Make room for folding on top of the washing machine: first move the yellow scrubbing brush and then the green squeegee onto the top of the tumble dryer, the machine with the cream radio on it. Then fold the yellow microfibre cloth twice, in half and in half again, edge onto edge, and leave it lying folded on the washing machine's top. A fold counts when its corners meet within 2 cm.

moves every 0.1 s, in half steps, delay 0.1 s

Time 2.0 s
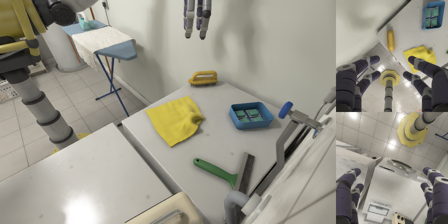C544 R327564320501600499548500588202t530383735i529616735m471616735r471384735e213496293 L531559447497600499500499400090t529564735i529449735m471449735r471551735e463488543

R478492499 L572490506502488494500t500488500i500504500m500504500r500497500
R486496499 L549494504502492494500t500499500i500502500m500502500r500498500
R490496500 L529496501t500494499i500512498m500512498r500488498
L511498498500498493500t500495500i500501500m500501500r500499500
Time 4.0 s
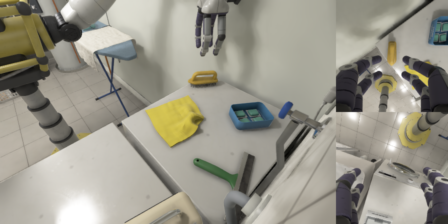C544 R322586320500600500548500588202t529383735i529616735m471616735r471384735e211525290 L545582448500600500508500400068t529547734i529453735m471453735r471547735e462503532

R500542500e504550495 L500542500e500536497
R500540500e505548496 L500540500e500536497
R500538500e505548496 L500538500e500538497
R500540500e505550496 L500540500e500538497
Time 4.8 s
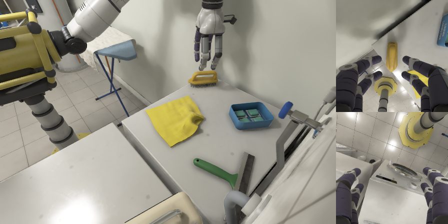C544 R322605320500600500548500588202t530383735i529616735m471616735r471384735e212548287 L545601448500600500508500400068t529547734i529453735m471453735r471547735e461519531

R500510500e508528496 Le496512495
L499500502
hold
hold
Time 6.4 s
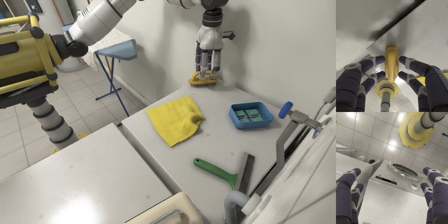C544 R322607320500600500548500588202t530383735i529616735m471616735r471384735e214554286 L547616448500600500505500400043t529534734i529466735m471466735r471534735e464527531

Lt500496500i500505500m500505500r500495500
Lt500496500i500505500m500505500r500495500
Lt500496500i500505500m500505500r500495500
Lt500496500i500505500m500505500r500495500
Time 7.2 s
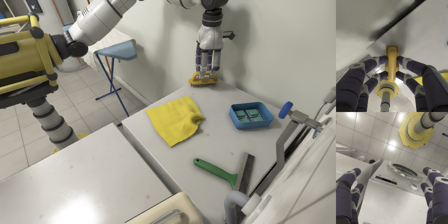C544 R322607320500600500548500588202t530383735i529616735m471616735r471384735e214554287 L547616448500600500505500400024t529525734i529476735m471476735r471524735e464527531

L500502500t500489495i500518492m500518492r500481492
Lt500480491i500530486m500529486r500469486
Lt500478490i500532485m500532485r500466484
Lt500479491i500531486m500531486r500467485
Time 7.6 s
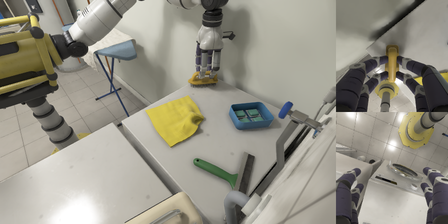C544 R322607320500600500548500588202t530383735i529616735m471616735r471384735e214554286 L547616448500600500505500400020t529523734i529479734m471479734r471523734e464528531

L500496500
L500480500
L497462498
L488444489
L476440478500504500500
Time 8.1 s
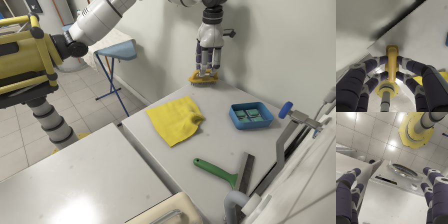C544 R322607320500600500548500588202t530383735i529616735m471616735r471384735e214554287 L547612447500600500505500400019t529523733i529479734m471479733r471523734e463526530

L457456457502510501500
L437478440502516501500
L427494430502520501500
L426498429500520500500
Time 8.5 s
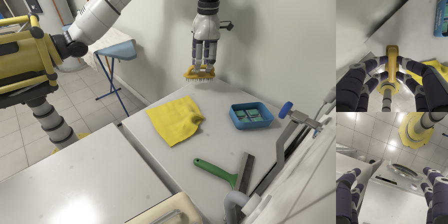C544 R322607320500600500548500588202t530383735i529616735m471616735r471384735e214554287 L538603438500600500498500400019t529523733i529479734m471479733r471523734e460521527

L426500429499518502500
L426500429499518502500
L426500429498518503500
L424502428498518503500
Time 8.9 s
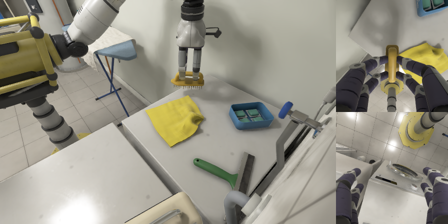C544 R322607320500600500548500588202t529383735i529616735m471616735r471384735e214554287 L521603423501600501483502401019t529523733i529479734m471479733r471523734e457515521

L426502429498518503500
L426502429498518503500e499494467
L424502428498518503500e514514471
L425502426498518503500e512512467
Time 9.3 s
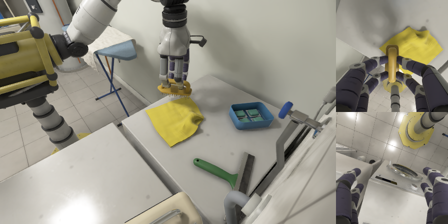C544 R322607320500600500548500588202t530383735i529616735m471616735r471384735e214554287 L505603407501600502470502405019t529523733i529479734m471479733r471523734e455512513

L427504430498518503500e511512464
L422500426498518503500e514516461
L424502428498518503500e518522459
L425502426498518503500e516522455
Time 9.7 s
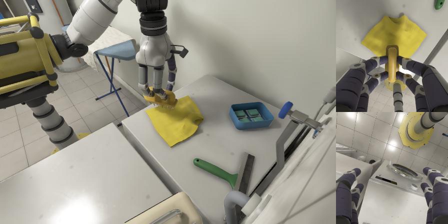C544 R322607320500600500548500588202t530383735i529616735m471616735r471384735e214554287 L488603391501600502457502410019t529523733i529479734m471479733r471523734e457513504

L427502427498518503500e514522451
L424502428498518503500e514526446
L426502429498518503500e517532446
L427502430498518503500e506522440
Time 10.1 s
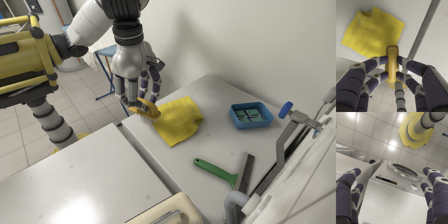C544 R322607320500600500548500588202t530383735i529616735m471616735r471384735e214554287 L471604375501600502444502417019t529523733i529479734m471479733r471523734e459517491

L425502426498518503500e501518434
L426502429498516503500e500520436
L427502430498516503500e491512434
L429506431498518503500e487512433
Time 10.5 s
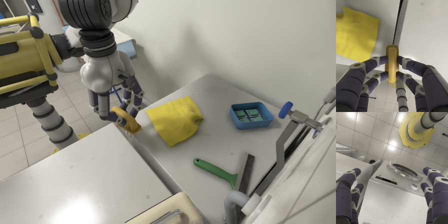C544 R322607320500600500548500588202t530383735i529616735m471616735r471384735e214554287 L454604359501600501434502425019t529523733i529479734m471479733r471523734e459521476

L436518439497516500500e502534440
L452536453497512500500e522562452
L476548475e526556474
L495548494e521534495
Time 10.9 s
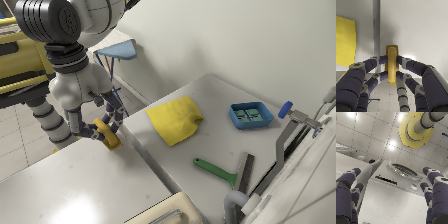C544 R322607320500600500548500588202t530383735i529616735m471616735r471384735e214554287 L440608346501600501425502434019t529523733i529479734m471479733r471523734e459528462

L502534501e515520506
L500524503
L500514500
hold
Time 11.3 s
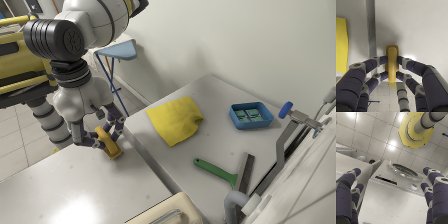C544 R322607320500600500548500588202t530383735i529616735m471616735r471384735e214554286 L440616345500600500425501434019t529523733i529479733m471479733r471523733e461533461

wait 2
L502506501t500489496i500516494m500516494r500483494
Lt500499500i500501500m500501500r500499500
Lt500502500i500498500m500498500r500502500
Lt500504500i500496500m500496500r500504500
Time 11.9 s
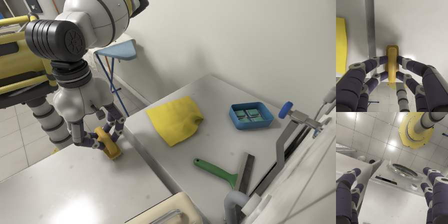C544 R322607320500600500548500588202t530383735i529616735m471616735r471384735e214554286 L439616345500600500425500434021t529524734i529477734m471477734r471524734e462533461

Lt500508500i500491500m500491500r500508500
Lt500508500i500490500m500490500r500508500
Lt500505501i500493501m500493501r500506501
hold
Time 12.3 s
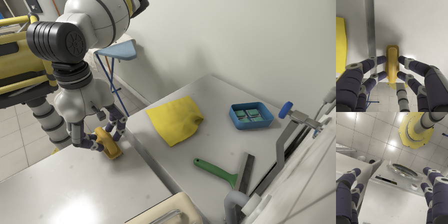C544 R322607320500600500548500588202t530383735i529616735m471616735r471384735e214554287 L440617345500600500425500434038t529532734i529469734m471469734r471531734e462534461

hold
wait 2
L500482500t500510500i500490500m500490500r500510500
L502462501
L505448506
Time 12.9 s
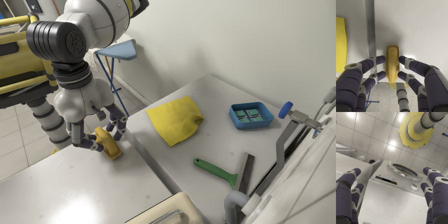C544 R322607320500600500548500588202t530383735i529616735m471616735r471384735e214554287 L440616345500600500425500434043t529534735i529466735m471466735r471534735e461533461

L513450509e496486512
L532456513500500497500e503494517
L553464512496498495500
L573480498493494490500
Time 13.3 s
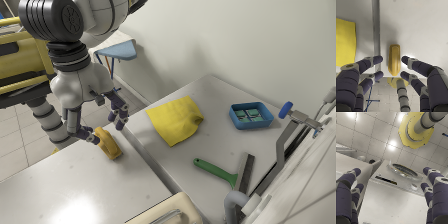C544 R322607320500600500548500588202t530383735i529616735m471616735r471384735e214554287 L443605347501600499425500434060t529543735i529457735m471457735r471543735e461530464

L584496479489492485500
L594504469487490483500e505506506
L595506468486490482500e507508507
L598506470485490479500e507506507
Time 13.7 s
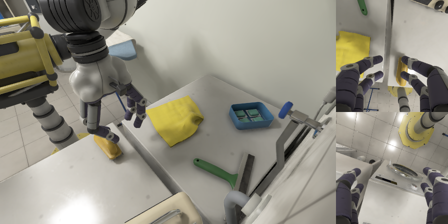C544 R322607320500600500548500588202t530383735i529616735m471616735r471384735e214554287 L461602344509599492429501430060t529543735i529457735m471457735r471543735e462530467

L596504470484490478500e507506510
L594504469484490478500e507506510
L594506469484490478500e507508507
L592504468482492480500
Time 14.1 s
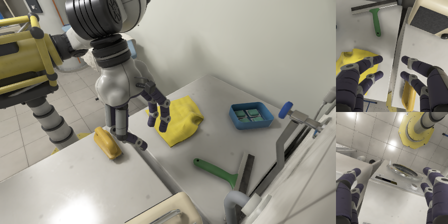C544 R322607320500600500548500588202t530383735i529616735m471616735r471384735e214554287 L484603337523596484435503424060t529543735i529457735m471457735r471543735e463532468

L594504469482492480500
L600504468484490478500
L595506468484490478500e508514496
L592506468484492478500e510518497
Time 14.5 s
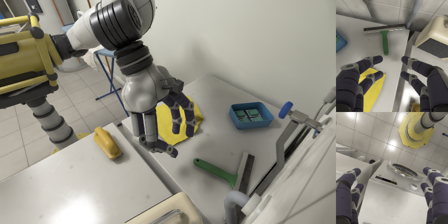C544 R322607320500600500548500588202t530383735i529616735m471616735r471384735e214554287 L505604330536590476441503419060t529543735i529457735m471457735r471543735e464533467

L594506469484492478500e506516495
L591510467482490480500e505518489
L587516465482492480500e506520485
L579522466487494483500e504524481
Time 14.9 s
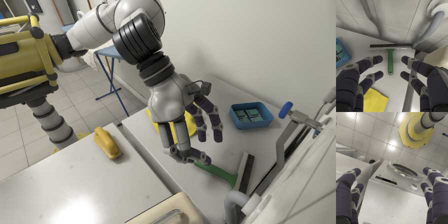C544 R322607320500600500548500588202t530383735i529616735m471616735r471384735e214554287 L526604323549582471447501415060t529543735i529457735m471457735r471543735e465538463

L563528467493498490500e503528472
L552536466496500492500e500532466
L545540466e503542465
L534536473e509548474
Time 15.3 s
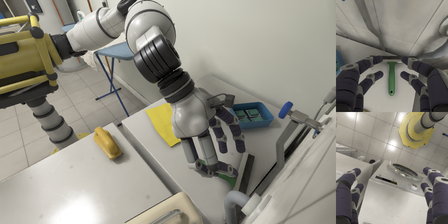C544 R322607320500600500548500588202t530383735i529616735m471616735r471384735e214554287 L542610315555577468450501414060t529543735i529457735m471457735r471543735e465544456

L524526480e511542485
L510512490e508524496
L501504496497500498500
hold
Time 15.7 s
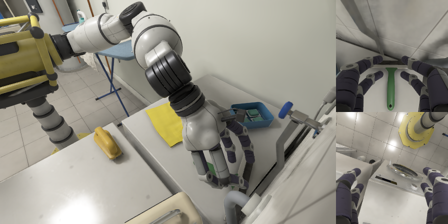C544 R322607320500600500548500588202t530383735i529616735m471616735r471384735e214554287 L548616311556576468450501414060t529543735i529457735m471457735r471543735e466553451

hold
hold
hold
L500514500t500495500i500505500m500505500r500495500
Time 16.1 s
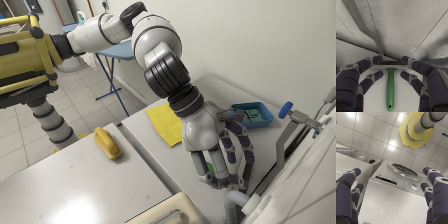C544 R322607320500600500548500588202t530383735i529616735m471616735r471384735e214554286 L547616311557576467450500414060t529543735i529457735m471457735r471543735e467553452

L502530501500502500500
L502538501t500495500i500505500m500505500r500495500
L502536501500502500500t500495500i500505500m500505500r500495500
L500528503500502500500t500498499i500504499m500504499r500496499
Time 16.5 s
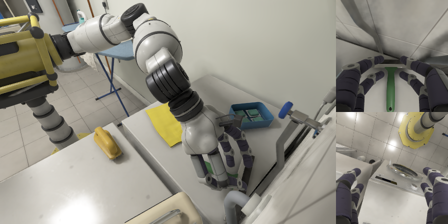C544 R322607320500600500548500588202t530383735i529616735m471616735r471384735e214554286 L547621311556576467449500414051t529538734i529461735m471461735r471538735e468554452

L502522501t500491497i500514496m500514496r500486496
L500512500t500497500i500505499m500505499r500495499
Lt500491498i500512497m500512497r500488497
Lt500488497i500517495m500517495r500483495
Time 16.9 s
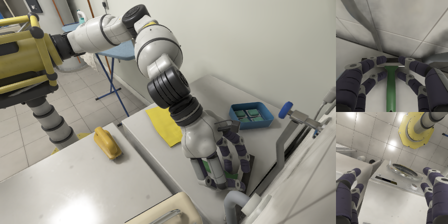C544 R322607320500600500548500588202t530383735i529616735m471616735r471384735e214554286 L547625311556575466448500414034t529531733i529472732m471471732r471529732e468556453

Lt500504501i500494502m500494502r500506502
L500504500t500508503m500488504r500512504
Lt500499504i500495505m500492504r500508504
Lt500491501i500508501r500505502
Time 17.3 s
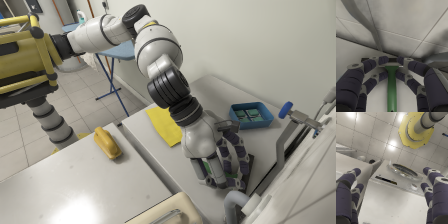C544 R322607320500600500548500588202t530383735i529616735m471616735r471384735e214554286 L547625311556576466448500414033t529531733i529472733m471472733r471528732e468555453

L503506500t500489500m500498501
Lt500498498i500504498m500507499r500493499
L501506498t500496498i500506498m500512498r500487498
Lt500494497i500510496m500518496r500482496
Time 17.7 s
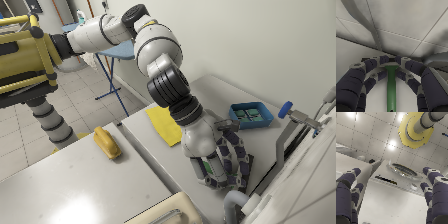C544 R322607320500600500548500588202t530383735i529616735m471616735r471384735e214554286 L547625311556576466448500414017t529521734i529479734m471470734r471531734e468555453

Lr500486496
Lt500495498i500507497
Lm500512496
Lt500499500
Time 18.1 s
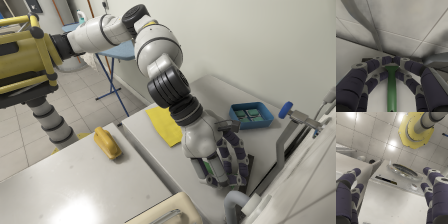C544 R322607320500600500548500588202t530383735i529616735m471616735r471384735e214554286 L547625311556576467448500414002t529515731i529488730m471476734r471523733e468555453

hold
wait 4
L500490500e502504504
L500474500
L495460504
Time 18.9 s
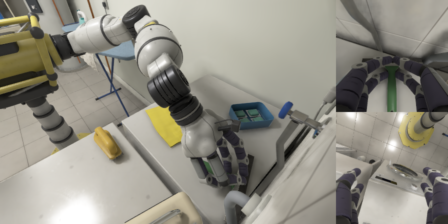C544 R322607320500600500548500588202t530383735i529616735m471616735r471384735e214554287 L547624311556576466448500414000t529514731i529489730m471476734r471523733e468556453

L485450507
L475448514
L465454521
L461454523e504474532
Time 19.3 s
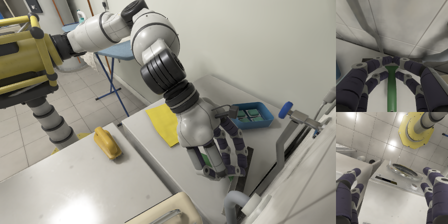C544 R322607320500600500548500588202t530383735i529616735m471616735r471384735e214554287 L544614314556575466448500414000t529514731i529489730m471476734r471523733e468551456

L463458520
L472470514
L480482510
L491490506
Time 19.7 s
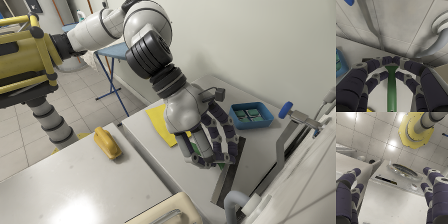C544 R322607320500600500548500588202t530383735i529616735m471616735r471384735e214554286 L536606318557575466448500415000t529514731i529489730m471476734r471523733e468545462

hold
hold
hold
hold
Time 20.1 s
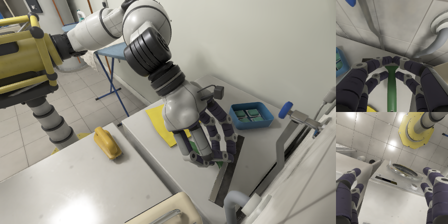C544 R322607320500600500548500588202t530383735i529616735m471616735r471384735e214554286 L536605318556576466448500414000t529514731i529489730m471476734r471523733e468544463

hold
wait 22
L480496503500504500500
L459490509500510500500
L435482515500516500500e510492547
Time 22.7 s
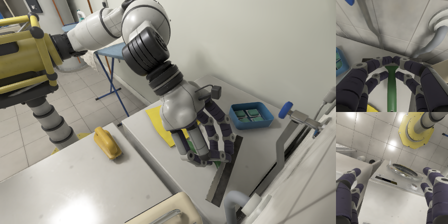C544 R322607320500600500548500588202t530383735i529616735m471616735r471384735e213554287 L533605319555576465446500416000t529514731i529489730m471476734r471523733e468544464

L418480517499520502500e513492554
L404482520500524503500e511488557
L399478520500526503500e509488556
L395480515502526504500t500498499i500502500m500511497r500490497e507494545
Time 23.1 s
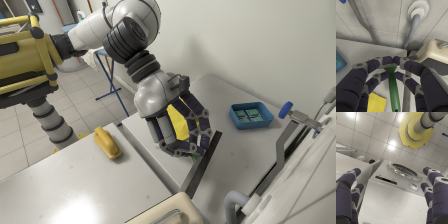C544 R322607320500600500548500588202t530383735i529616735m471616735r471384735e213554286 L514600322550575456434501425000t529514731i529489730m471484731r471516731e471541475

L400486509502526504500i500503500e505496531
L396488501502526504500t500506503i500491505m500493505r500507505e501494523
L395486495502526504500t500504502i500494503m500495503r500505503e499494514
L395490488502526504500t500506503i500492504m500493504r500508504e499496502
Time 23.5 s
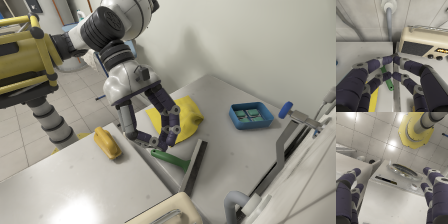C544 R322607320500600500548500588202t530383735i529616735m471616735r471384735e213555286 L491596324541574447421501439005t529516733i529486732m471486732r471515732e472540484

L396494479502526504500t500502501i500496501r500503501e496492492
L397496472502524504500i500497501m500497501r500502501e493492483
L400498467500524503500e492494474
L402502461500524503500e491496469
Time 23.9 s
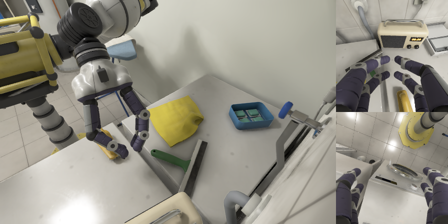C544 R322607320500600500548500588202t530383735i529616735m471616735r471384735e214554287 L468595319531575442411501454013t529520734i529481734m471481735r471519734e471538483

L403502460500524503500e490496463
L403502460500522503500e489496460
L400502457500524503500e487498456
L405502458499524502500e486498458
